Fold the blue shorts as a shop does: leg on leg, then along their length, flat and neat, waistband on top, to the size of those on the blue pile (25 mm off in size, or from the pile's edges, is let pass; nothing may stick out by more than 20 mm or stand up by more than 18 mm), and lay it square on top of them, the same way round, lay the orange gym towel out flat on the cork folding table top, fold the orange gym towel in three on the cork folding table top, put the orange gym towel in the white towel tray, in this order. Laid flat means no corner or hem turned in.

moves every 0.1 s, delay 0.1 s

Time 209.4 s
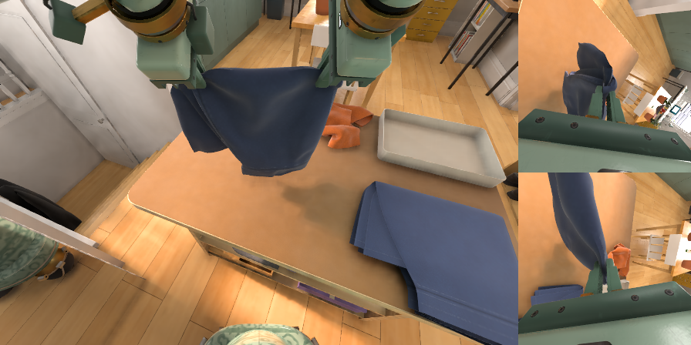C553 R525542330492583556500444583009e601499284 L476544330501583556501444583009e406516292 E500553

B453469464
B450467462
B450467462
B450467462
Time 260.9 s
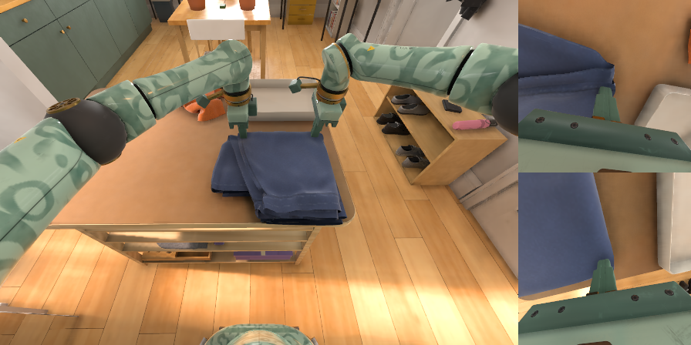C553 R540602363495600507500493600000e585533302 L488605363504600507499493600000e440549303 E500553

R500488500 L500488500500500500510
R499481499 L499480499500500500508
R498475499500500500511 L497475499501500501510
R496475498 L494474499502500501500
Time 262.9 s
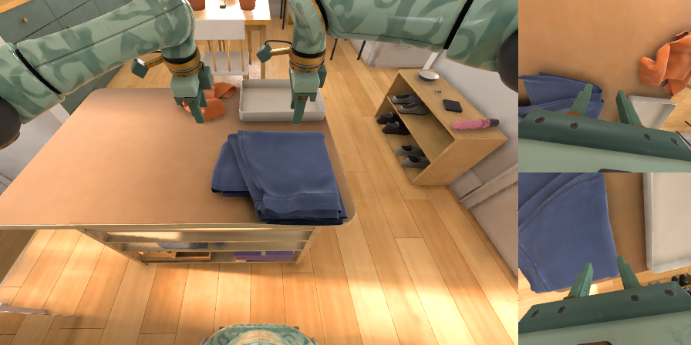C553 R522581358500600509499491600044e575519303 L463582358500599517499483599044e412537298 E500553

B507517499
B509522499
B511527499
B514532499
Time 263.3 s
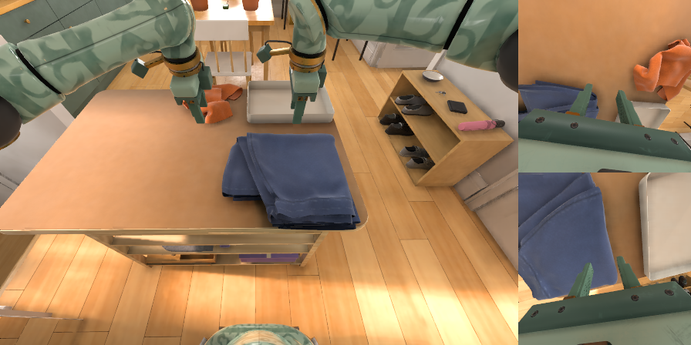C553 R523581358500600509499491600044e576519302 L463582358500599517499483599044e413537298 E500553

B515536499
B516539499
B518542499
B519544499
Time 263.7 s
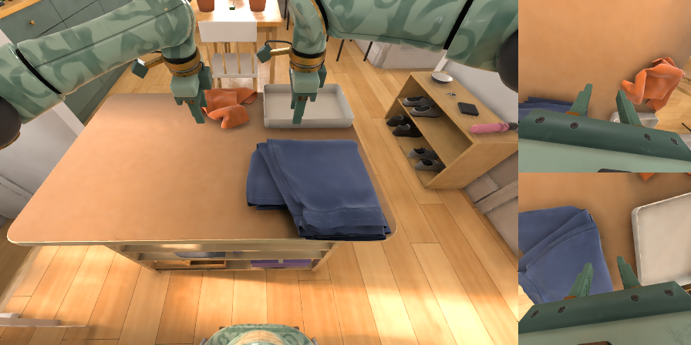C553 R523581358500600509499491600044e577519302 L463582358500599517499483599044e414537297 E500553

B519546499
B519546499
B519545498
B519545498
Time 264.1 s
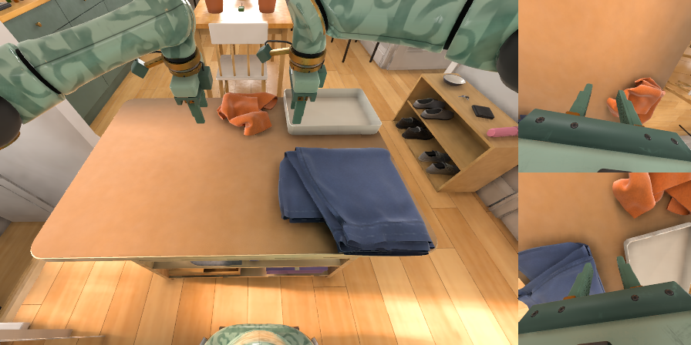C553 R523581358500600509499491600044e577519302 L463582358500599517499483599044e414537297 E500553

B519543499
B517540499
B516537499
B514534499
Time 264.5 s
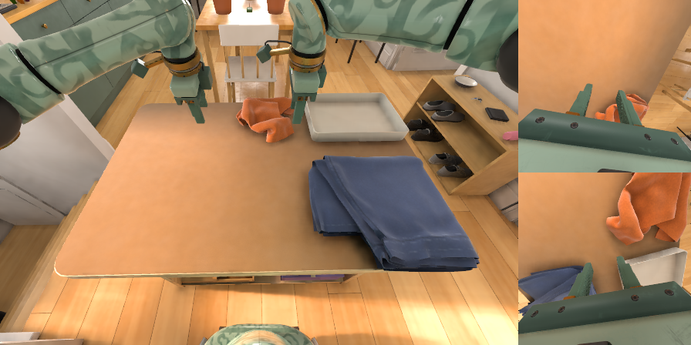C553 R523581358500600509499491600044e577519302 L463582358500599517499483599044e414537297 E500553

B512529499
B510524500
B508519500
B506513499
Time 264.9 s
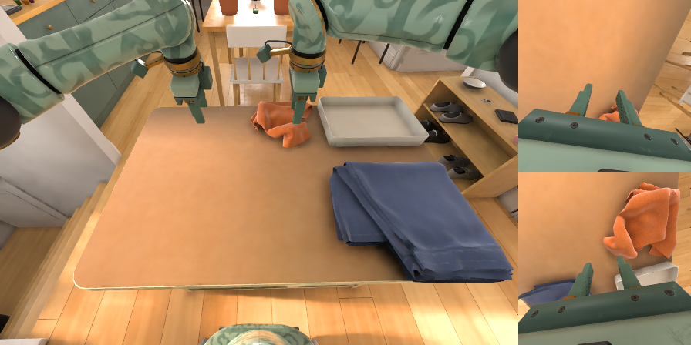C553 R523581358500600509499491600044e576519302 L463582358500599517499483599044e413537298 E500553

B503507500
R501499499 L501499499
hold
hold
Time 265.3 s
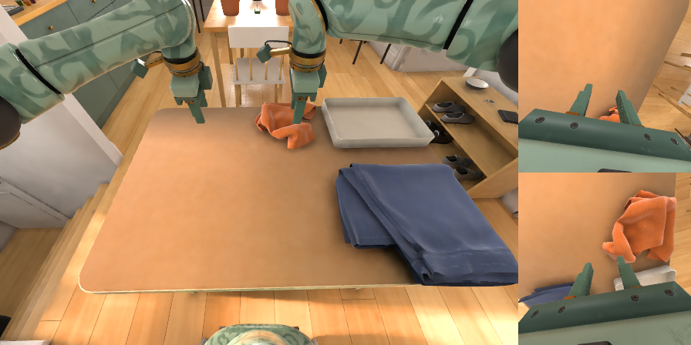C553 R523581358500600509499491600044e575519303 L463582358500599517499483599044e412537298 E500553

hold
R501499500500503500500 L499499498
R503499500500507501500 L498498496
R504500502500511502500 L497497495501500500500
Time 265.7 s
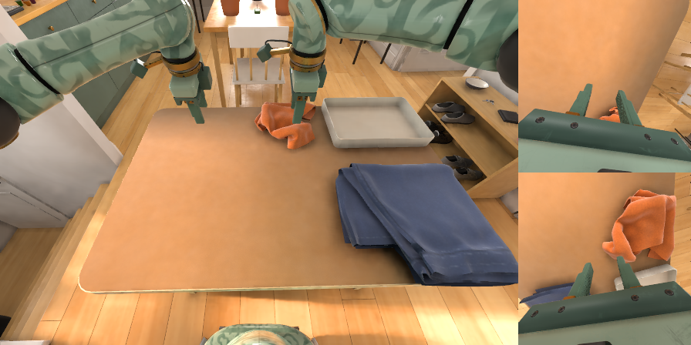C553 R523580358500600509503491600044e575519303 L462582357500599517499483599044e411537298 E500553

R505501503501514503497 L496497494
R506501503501516503500 L495497492501500500500
R507501503500517503497 L495497490502500500500
R508502504500518503500 L494497490
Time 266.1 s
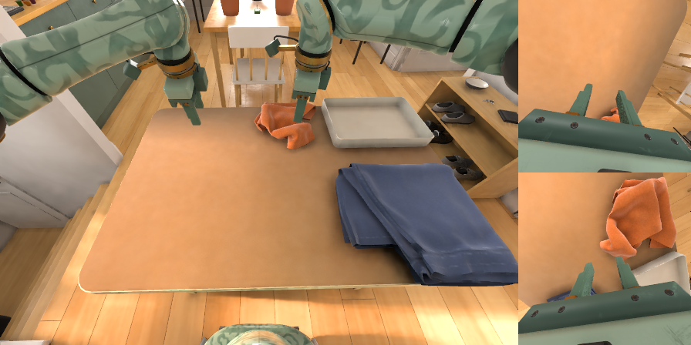C553 R525581359498600509525491597040e577520302 L461581355500598519499481598044e408537297 E500553

R508503505500518503500 L494497490501499500500
R508503505501518503500 L494496490
R508503505501518502497 L493496489501500500500
R509503506500517502500 L493496489
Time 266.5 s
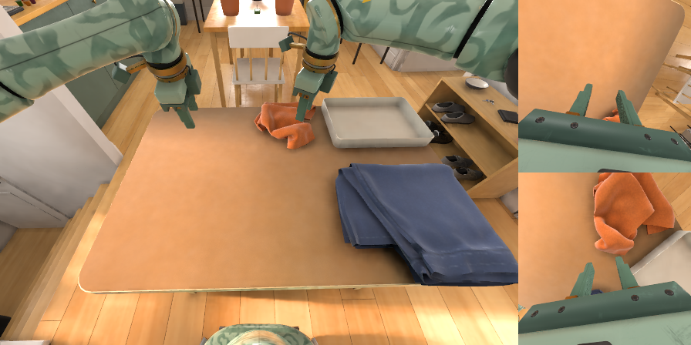C553 R529582362496599511551493586037e579522302 L458579350500598521498479598044e403536294 E500553

R509504506500517503500 L493496489501500500500
R509506506500518503500 L493496488
R510508506500518503497 L493496487501500501500
R510512507500518503500 L492496487501500501500
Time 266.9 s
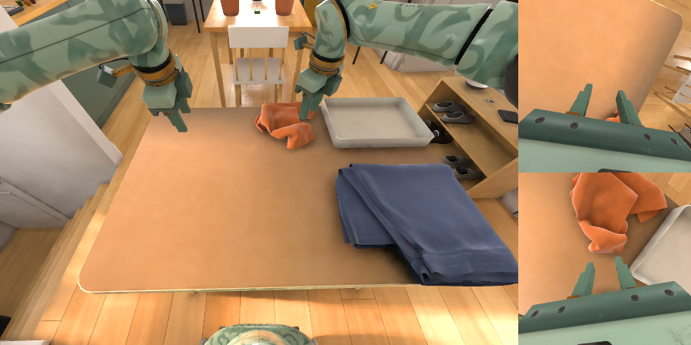C553 R533585365494599511572496569034e581525302 L455578345500597523498477597044e398535291 E500553

R510517507499517503500 L491495487501500500500
R510521507499517503500 L491495486501500500500
R510523508499517503497 L491495485501500500500
R511524508499516503500 L491496486501500500500
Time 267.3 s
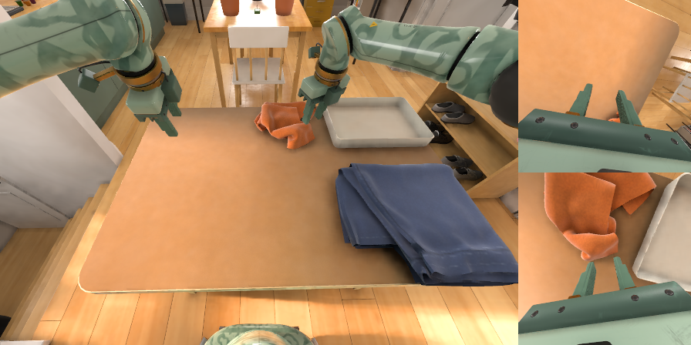C553 R537593368493599511588501548031e582530303 L451576340499597525498475597044e393534287 E500553

R509522507500514503500 L492496488
R507516505500511502500 L495497490
R505510503500507501500 L497497493
R502504501 L498498497
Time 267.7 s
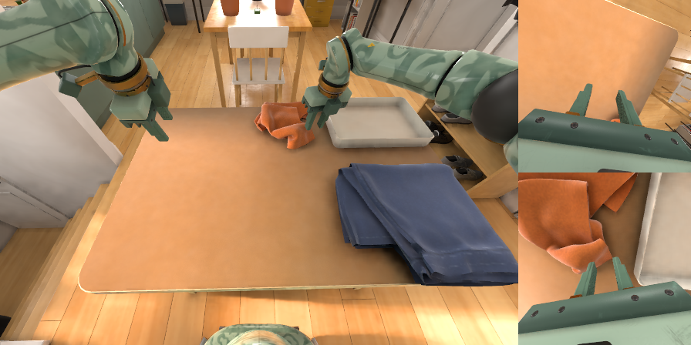C553 R541602371491599511595505530031e582537303 L448575335500597526498474597044e388533283 E500553

hold
hold
hold
R500502499
R501505499
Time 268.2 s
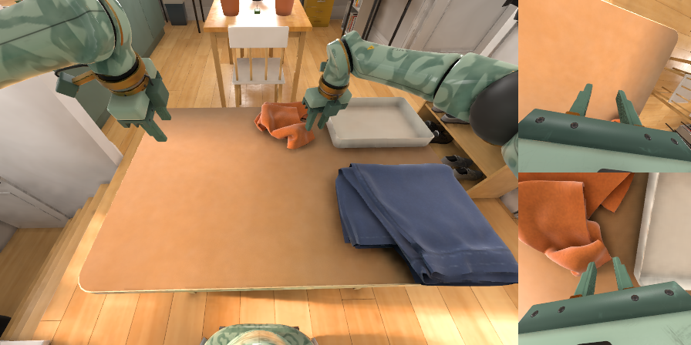C553 R541602372491599512596505529031e582537303 L448574335500597525499475597044e388533283 E500553

R501508499
R502510499
R502512499
R502513499
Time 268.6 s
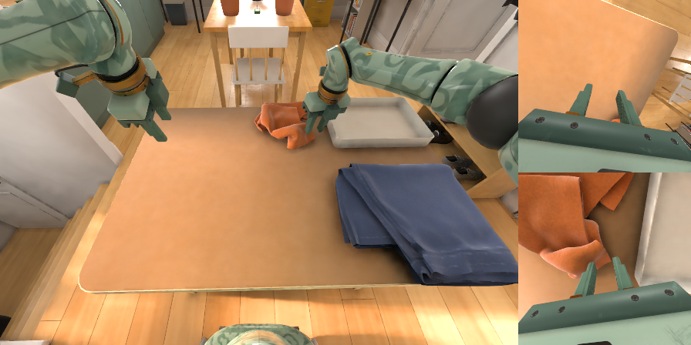C553 R541606371491599512596505529031e582539303 L448575335500597525499475597044e388533283 E500553

R501512499
R501511499
R501508499
R501504499
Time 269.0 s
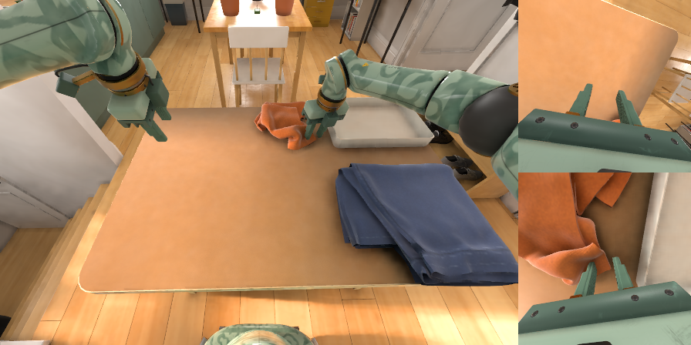C553 R542612371491599512596505529031e582542303 L448574335500597525499475597044e388533283 E500553

R501502499
hold
hold
R500501499500500500492
R498501499500500500486
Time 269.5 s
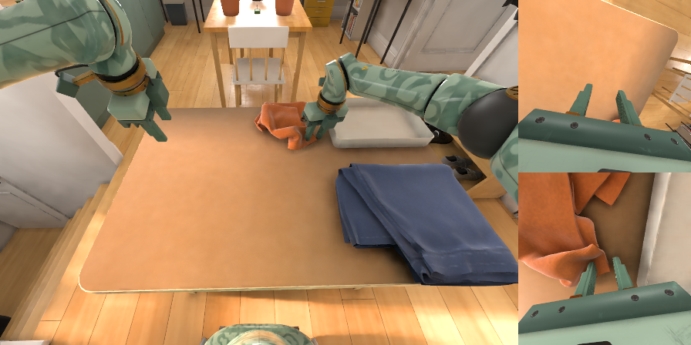C553 R542613371491599512596505529031e582543303 L448575335500597525499475597044e388533283 E500553

R498502499
R498502499500500499495
R497501498
R497502498500500500494
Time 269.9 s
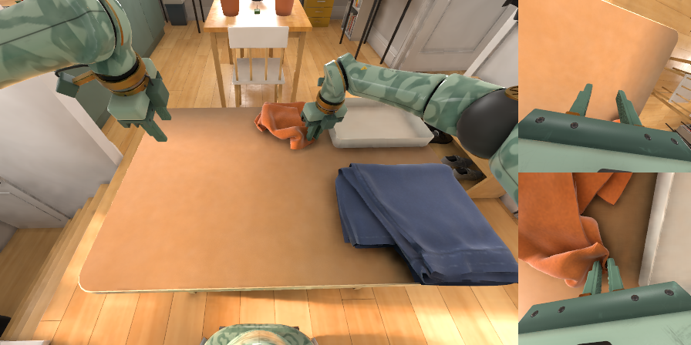C553 R541612371491599512596505529012e582543303 L448575335500597525499475597044e388533283 E500553

R497502498499500500494
R497501498
R497502499
R497502499
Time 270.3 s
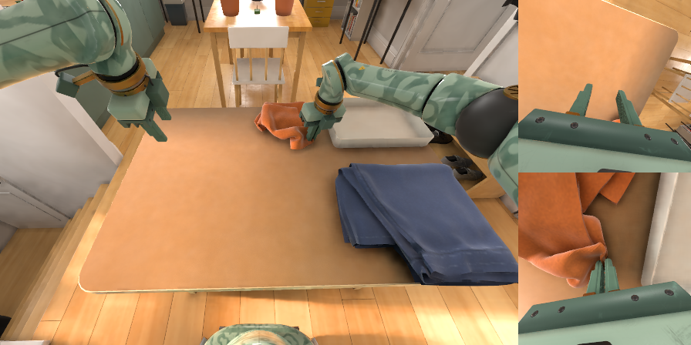C553 R540612371491599512596506529004e581543303 L448575335500597525499475597044e388533283 E500553

hold
hold
hold
R498494499501499499500 L499500499
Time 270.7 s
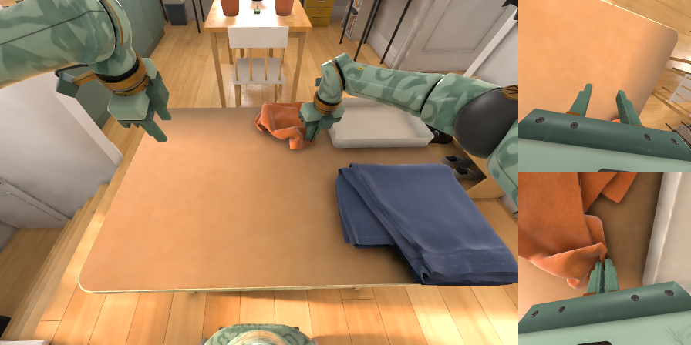C553 R540612371491599512596505529004e581543303 L448574335500597525499475597044e388533283 E500553

R496485499501498499500 L498499498
R494473499502496499500 L496498497
R493464498503494498500 L494498496
R491460497504491497500 L493498496501500499500
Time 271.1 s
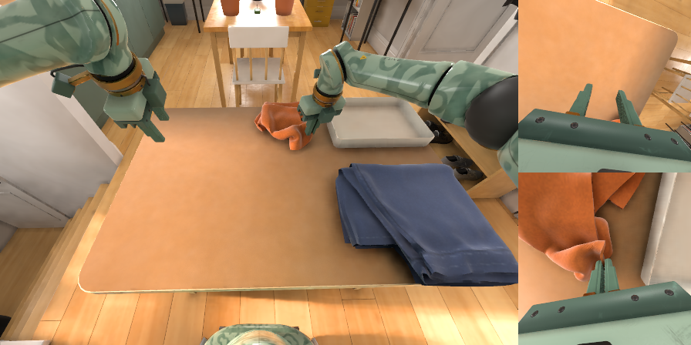C553 R538604370492599514594503533004e582539303 L447574334500597525499475597044e387533282 E500553

R488460496505489496500 L493499495
R484460494506486495500 L491499494500500498500
R482461490506484495500 L490498493500501497500
R479461487506484495500 L490498492500501497500
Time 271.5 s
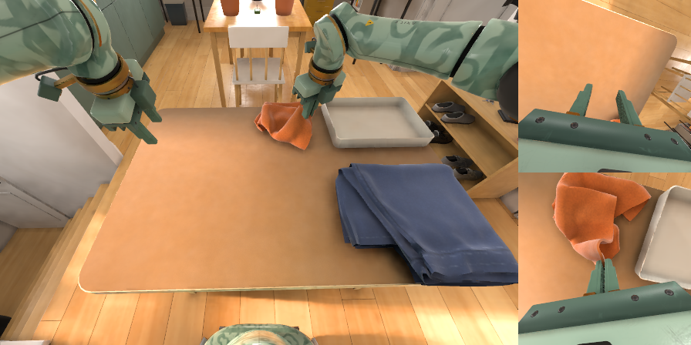C553 R532587368495598521586493550004e583528302 L443574332502596526498474596044e384533279 E500553

R479462486506484495500 L490499491500501498500
R480464484507484495500 L489499491500501498500
R481465483507484495500 L489499492500501497500
R485466482506484494500 L490499492500500497500
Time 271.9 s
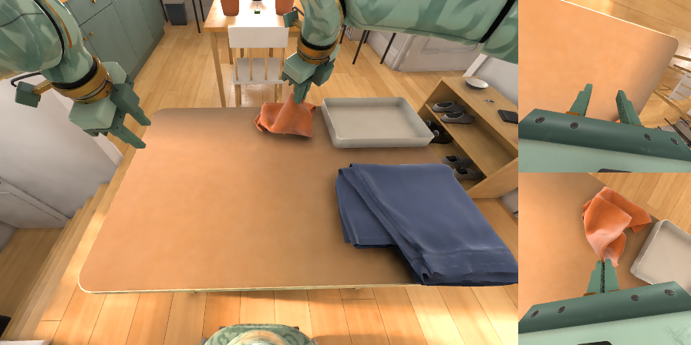C553 R523571361496595531571481568004e582517300 L439573328506596526499474596044e379534273 E500553

R488466482506484493500 L491499492500500497500
R490467481507485492500 L491499492499501497500
R490467480507485492500 L491498492499501497500
R491468478507485492500 L492498492500501497500
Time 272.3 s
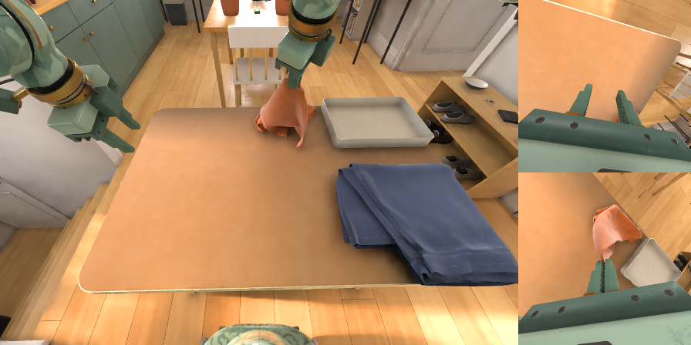C553 R518556353499591540550466579004e582506297 L435573325511596526498474597044e374535267 E500553

R492469476507486492500 L492498492500501497500
R493470474507486491500 L492498492500501497500
R494470474507486491500 L492498493500501497500
R495473475506487492500 L492499493500501497500
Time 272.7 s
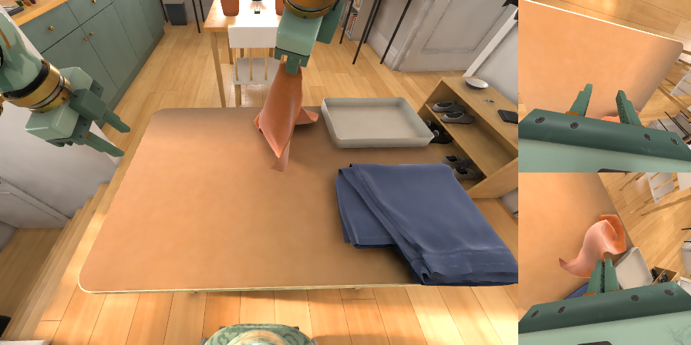C553 R514543343500586551526451583004e583496291 L431572322516595526498474597044e371536260 E500553

R497477477505488493500 L494499494500501497500
R498484483504491495500 L496499495
R499490489502494497500 L497499497500500499500
R499495494
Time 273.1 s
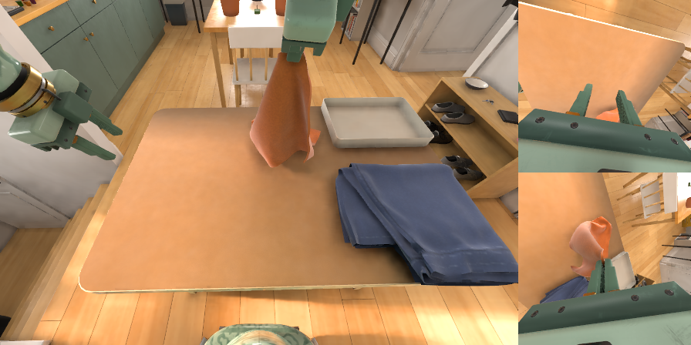C553 R513534334499582557508443582004e584488285 L429572319520595526498474597044e369536255 E500553

hold
hold
hold
L500499499
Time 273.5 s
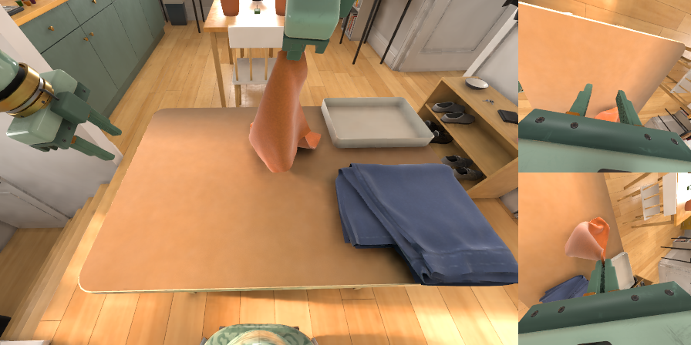C553 R513533333499582557507443582004e584487284 L428572319520595526498474597044e368536255 E500553

hold
hold
hold
hold
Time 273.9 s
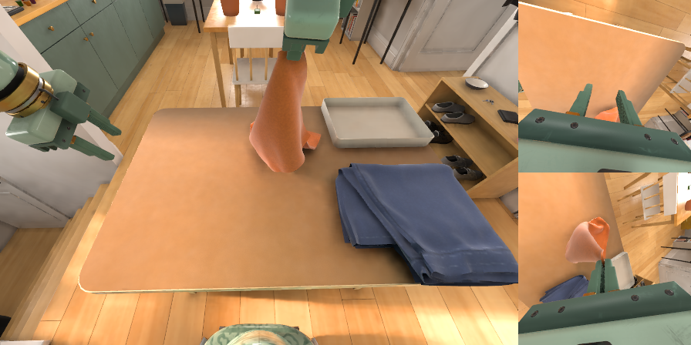C553 R513533333499582557507443582004e584487284 L428572319520595526498474597044e368536254 E500553

hold
hold
hold
hold
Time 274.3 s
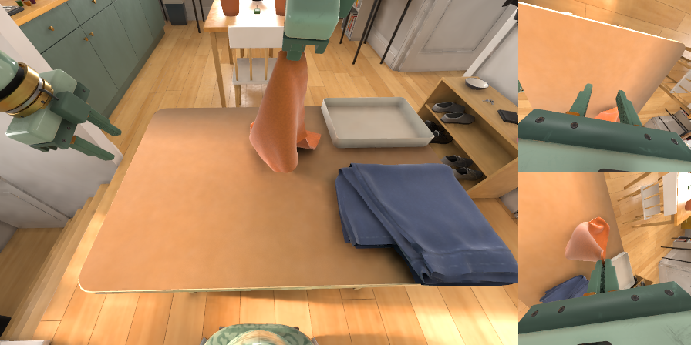C553 R513533333499582557507443582004e584487285 L428572319520595526498474597044e368536254 E500553

hold
R501499500501500500500
hold
R500499499
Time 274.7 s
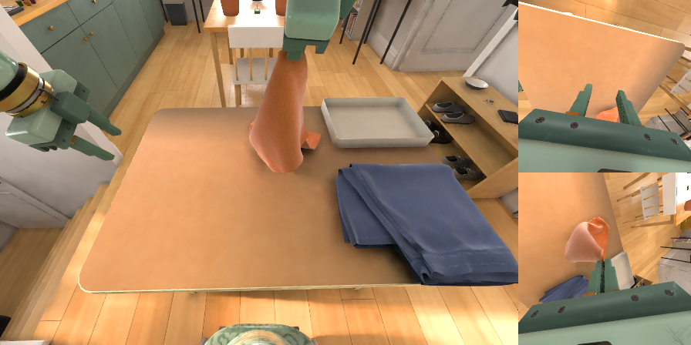C553 R513533333499582557507443582004e584487284 L428572319520595526498474597044e368536254 E500553

hold
hold
hold
hold
hold
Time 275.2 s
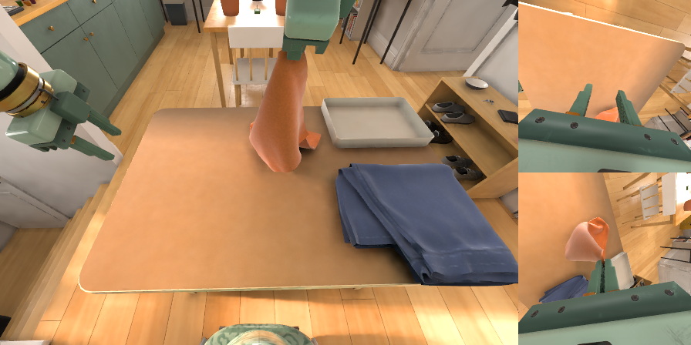C553 R513533333499582558507443582004e584487284 L428572319520595526498474597044e368536254 E500553

hold
hold
hold
L501500500
L507501501501501498500
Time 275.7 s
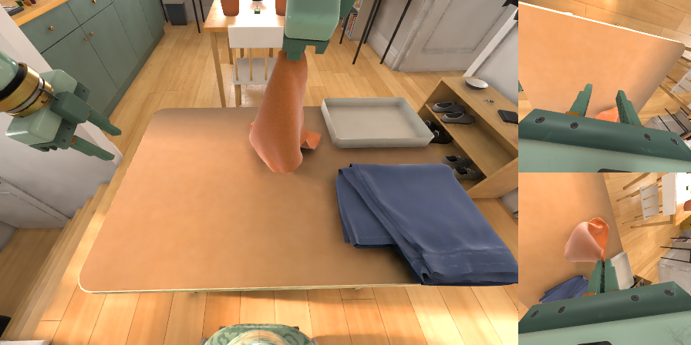C553 R513533333499582558507443582004e584487284 L428572319520595526498474597044e368536254 E500553

L515502503501502495500
L526504507502502493500
L534505510503503491500
L539506510503504489500
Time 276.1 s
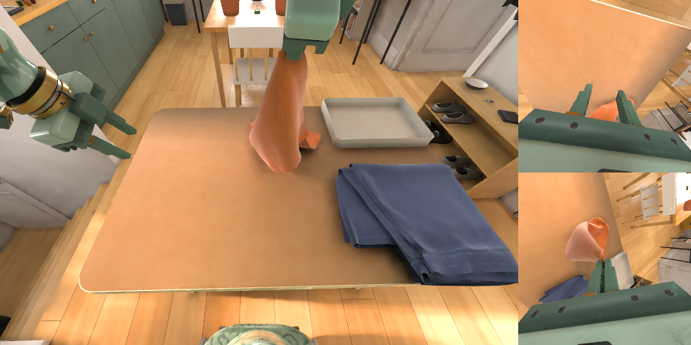C553 R513533333499582558507443582004e584487284 L437574322528592527498472596044e370537257 E500553

L541505510503504488500
L539504510504503489500
L534504509504503490500
L525503506502502492500
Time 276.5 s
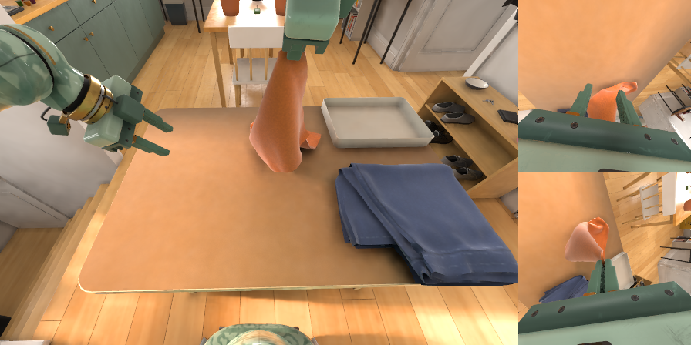C553 R513533333499582558507443582004e584487284 L454576327544585530499467595044e374542265 E500553

L516502503501501495500
L508500501
hold
hold
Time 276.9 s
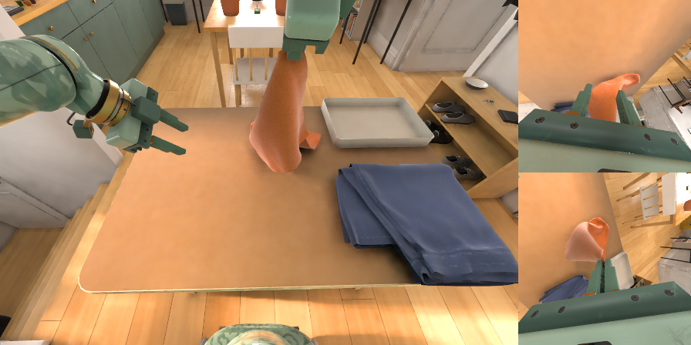C553 R513533333499582558507443582004e584487284 L460577328549582530498466594044e376545269 E500553

hold
hold
hold
L499500500
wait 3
B498500500
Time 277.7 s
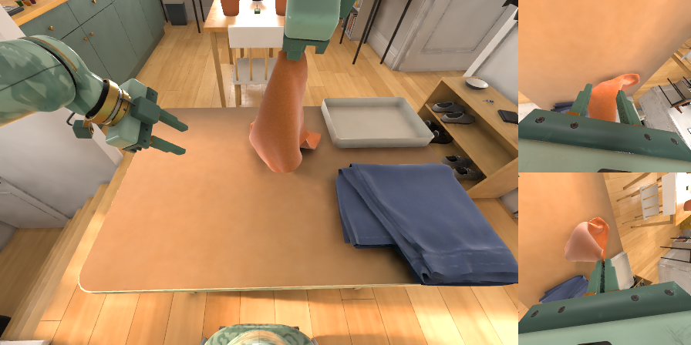C553 R513533333499582558507443582004e584487284 L459577328549582530498466594044e376545268 E500553

B490500500
B479499501
B469498501
B459497501
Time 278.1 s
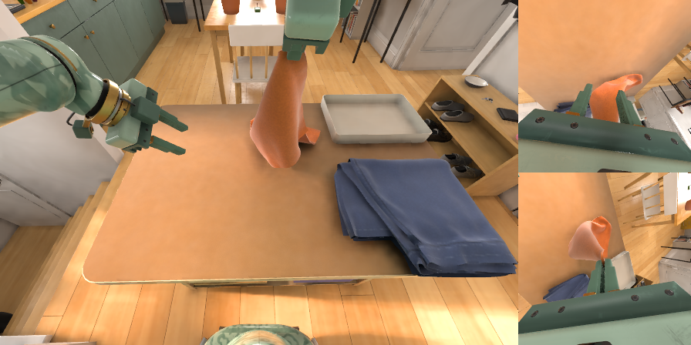C553 R513533333499582557507443582004e584487286 L459577328549582530498466594044e376545270 E500553

B451496501
B444496501
B438496501
B435495501
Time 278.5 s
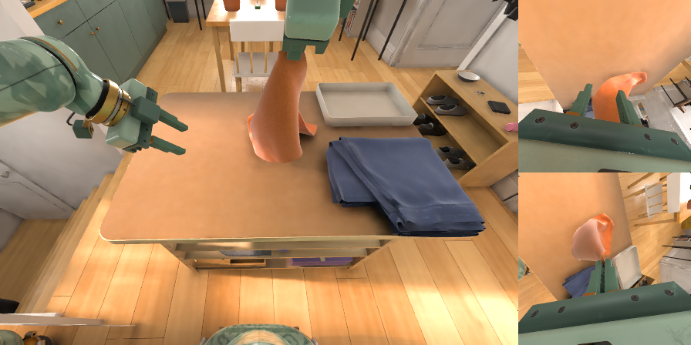C553 R513533333499582557507443582004e584487287 L459577328549582530498466594044e376545271 E500553

B434495502
R501500500 B435495502
B438496501
B442496501
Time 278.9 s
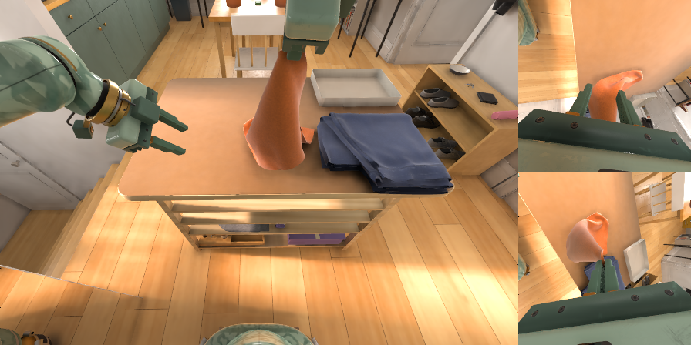C553 R513533333499582558507443582004e584487288 L459577329549582530498466594044e376545272 E500553

B449496501
B457497501
B466498501
B476498501
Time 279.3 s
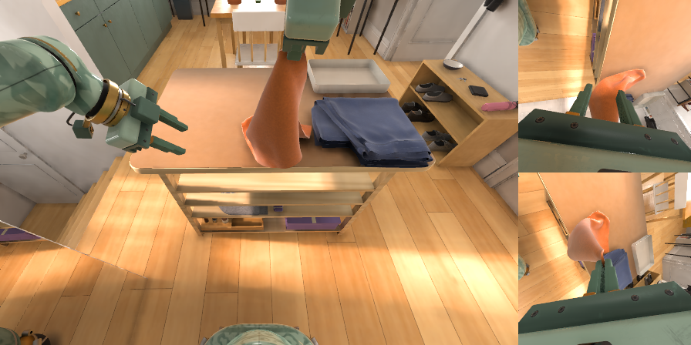C553 R513533333499582558507443582004e584487287 L459577329549582531498466594044e376545271 E500553

B487499500
hold
hold
hold
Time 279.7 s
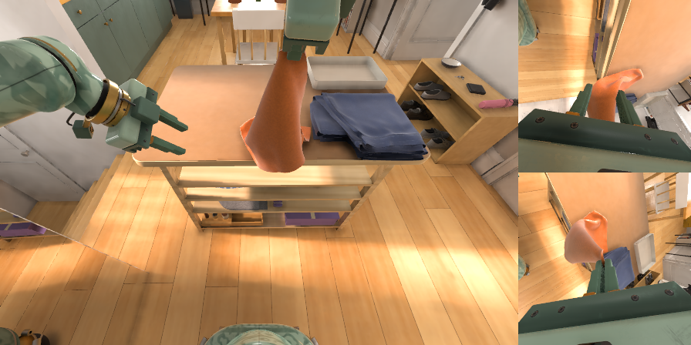C553 R513533333499582558507443582004e584487284 L459577328549582530498466594044e376545268 E500553

hold
hold
hold
hold
